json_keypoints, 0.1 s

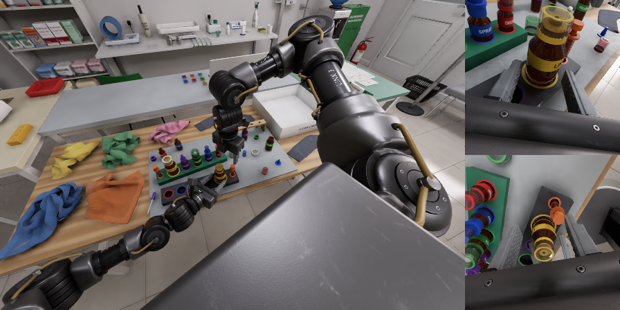R 438 -261 138, 0 1 -100, -94 -33 0, 59. L 419 -185 59, 37 -88 -32, -92 -38 -1, 56. Base. Head -36 51. Camera 112 -46 635, 51 -37 -78, -59 -81 0
{"right": {"points": [438.0, -261.9, 258.3, 474.8, -248.3, 138.3, 400.4, -274.2, 138.4]}, "left": {"points": [375.0, -79.7, 97.1, 383.9, -199.4, 59.0, 454.2, -170.1, 59.6]}, "base": [0.0, 0.0, 0.000], "head": [-0.627, 0.890]}

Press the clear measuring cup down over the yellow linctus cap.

{"right": {"points": [443.1, -305.9, 243.6, 482.2, -308.1, 123.5, 403.7, -302.1, 123.7]}, "left": {"points": [362.1, -48.7, 108.1, 370.9, -168.4, 70.2, 441.2, -139.2, 70.8]}, "base": [0.1, 0.0, 0.000]}
